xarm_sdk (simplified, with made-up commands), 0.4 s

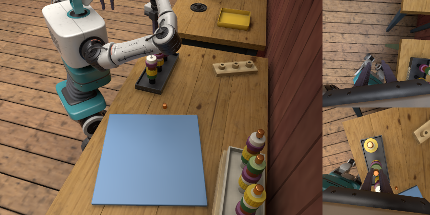R 372 -186 200, 0 0 -100, 32 -95 0, 21. L 283 193 239, 1 0 -100, 79 -62 1, 40. Base. Camera -195 -1095 870, 37 57 -73, 84 -54 0
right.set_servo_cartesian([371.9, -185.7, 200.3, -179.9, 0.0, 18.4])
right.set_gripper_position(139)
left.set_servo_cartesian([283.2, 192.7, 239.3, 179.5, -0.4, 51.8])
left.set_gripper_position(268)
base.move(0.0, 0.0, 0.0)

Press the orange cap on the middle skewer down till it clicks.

right.set_servo_cartesian([372.0, -185.4, 191.5, -179.9, 0.0, 18.4])
right.set_gripper_position(239)
left.set_servo_cartesian([283.1, 192.8, 239.2, 179.5, -0.4, 51.8])
base.move(-0.3, 0.0, 0.0)
